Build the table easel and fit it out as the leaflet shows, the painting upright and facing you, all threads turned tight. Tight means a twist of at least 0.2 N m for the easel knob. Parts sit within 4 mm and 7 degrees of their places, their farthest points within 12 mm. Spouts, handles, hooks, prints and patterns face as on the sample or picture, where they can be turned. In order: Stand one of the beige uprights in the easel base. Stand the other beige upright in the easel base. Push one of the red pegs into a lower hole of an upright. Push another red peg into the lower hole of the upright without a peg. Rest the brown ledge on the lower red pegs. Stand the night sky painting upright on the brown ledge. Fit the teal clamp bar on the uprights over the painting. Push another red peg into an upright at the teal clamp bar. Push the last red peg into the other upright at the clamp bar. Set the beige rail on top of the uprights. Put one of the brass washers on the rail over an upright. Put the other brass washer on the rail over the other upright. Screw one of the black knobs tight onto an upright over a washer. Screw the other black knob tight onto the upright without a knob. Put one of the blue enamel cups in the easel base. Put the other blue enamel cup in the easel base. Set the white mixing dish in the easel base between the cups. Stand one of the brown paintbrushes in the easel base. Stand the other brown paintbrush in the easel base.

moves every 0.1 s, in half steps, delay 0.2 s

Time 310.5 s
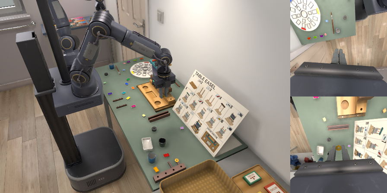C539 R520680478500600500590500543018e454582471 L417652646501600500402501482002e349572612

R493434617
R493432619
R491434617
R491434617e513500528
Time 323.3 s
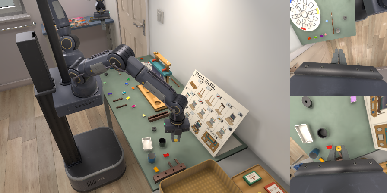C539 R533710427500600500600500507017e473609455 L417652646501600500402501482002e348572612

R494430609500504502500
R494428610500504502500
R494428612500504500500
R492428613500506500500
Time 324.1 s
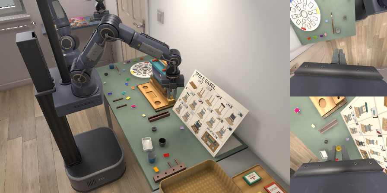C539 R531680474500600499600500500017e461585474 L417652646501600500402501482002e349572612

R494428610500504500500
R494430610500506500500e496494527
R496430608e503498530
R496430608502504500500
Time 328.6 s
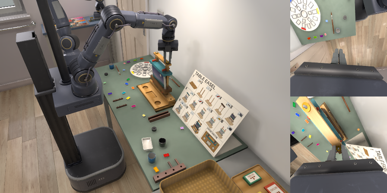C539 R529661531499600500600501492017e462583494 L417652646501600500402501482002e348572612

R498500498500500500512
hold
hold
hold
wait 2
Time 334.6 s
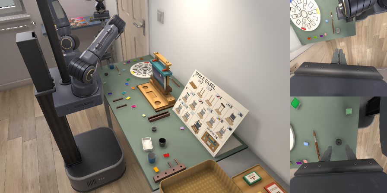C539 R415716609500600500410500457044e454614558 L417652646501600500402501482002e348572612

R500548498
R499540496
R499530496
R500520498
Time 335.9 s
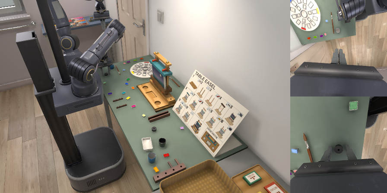C539 R415730609500600500410500457039e453621563 L417652646501600500402501482002e348572612

hold
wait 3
R502482498
R503464495
R516448489500496500500e524474472
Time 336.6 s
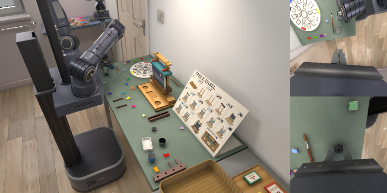C539 R415730609500600500410500457027e453621563 L417652646501600500402501482002e348572612

R535440480500494500500
R561430467500492500500
R580424456500488500500
R591422452500486500500
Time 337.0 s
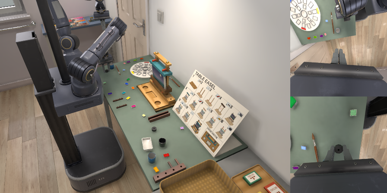C539 R421718607500600500411500454027e460612554 L417652646501600500402501482002e348572612

R595422450498486500500
R595420450498484500500
R597418449500484500500e538470398
R595420450500486500500
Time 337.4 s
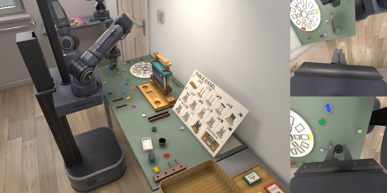C539 R438704599500600500415500447027e468605539 L417652646501600500402501482002e348572612

R597418449500486500500
R593420450500486500500
R595420452500484498500
R597418451500484498500
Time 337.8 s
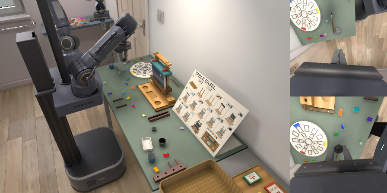C539 R461684587499600501423500436027e475597512 L417652646501600500402501482002e348572612

R595418450500486500500
R595418450500486500500e501496447
R595420450498484498500
R595422452498484498500
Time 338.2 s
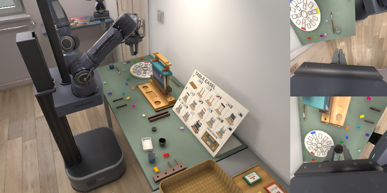C539 R482667577499600501430500428027e474594498 L417652646501600500402501482002e348572612

R595420452500486498500
R586428455500488500500
R576438459500488500500
R556472470500490500500
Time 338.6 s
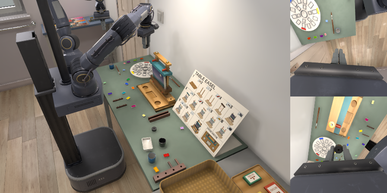C539 R503650567500600500438500421027e474594494 L417652646501600500402501482002e348572612

R534506482500494498500
R515522491
R503522495
R498516498
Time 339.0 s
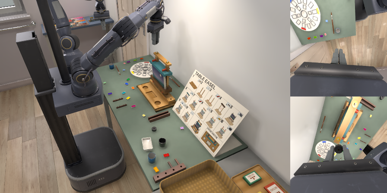C539 R513646562499600500443500418027e476595494 L417652646501600500402501482002e348572612

R498510498
hold
R498502498
hold
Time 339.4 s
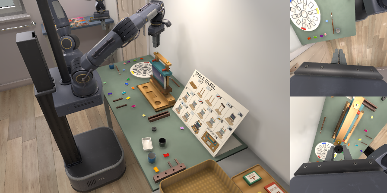C539 R514650562500600500443500418027e476596493 L417652646501600500402501482002e348572612

hold
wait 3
R498498500
hold
hold
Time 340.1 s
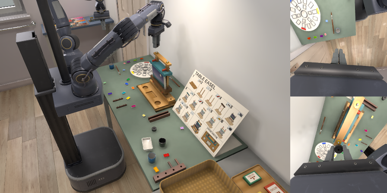C539 R514650562500600500443500418027e476596493 L417652646501600500402501482002e348572612

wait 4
R499510496
R501522494
R503528493500500502500
R501524496
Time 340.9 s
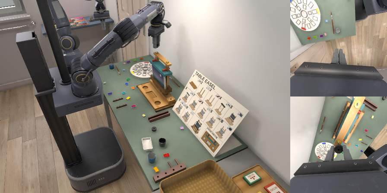C539 R514651562500600500443500418027e476596493 L417652646501600500402501482002e348572612

R500520498e509512494
R498514498
R498512498
R500510498
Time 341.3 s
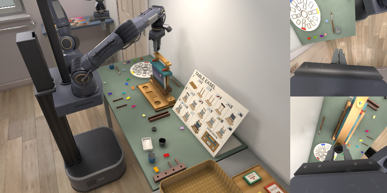C539 R514656561499600500443500418027e478598492 L417652646501600500402501482002e348572612

R500508498
R499506496
hold
hold
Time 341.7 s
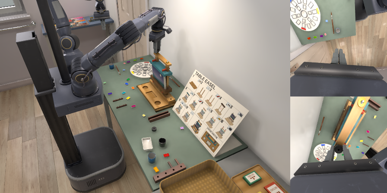C539 R514658561500600500443500418027e479599491 L417652646501600500402501482002e348572612

hold
R500504498500522500500
R498504498500548500500
R498504498500576500500
R498504498500596502500
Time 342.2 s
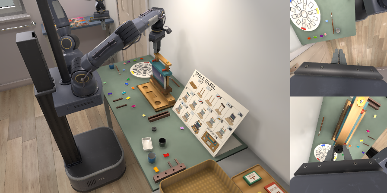C539 R515658561500600501434500425027e478598491 L417652646501600500402501482002e348572612

R498504498498608502500e491490510
R498504498498610502500
R498504498500612502500
R498504498500610502500
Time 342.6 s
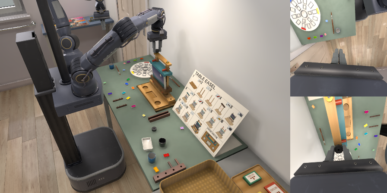C539 R514658561500600501403500474027e476595493 L417652646501600500402501482002e349572612

R498504498500612502500
R498504498500612502500e490490512
R498504498500614502500
R498504498500610502500
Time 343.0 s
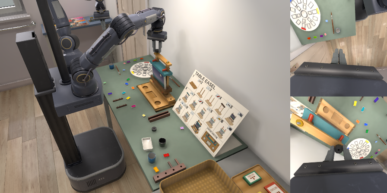C539 R515658561500600501420500560027e472591495 L417652646501600500402501482002e348572612

R498504498500612502500
R498504498500610502500
R498504498500612502500e492492512
R498504498500610502500
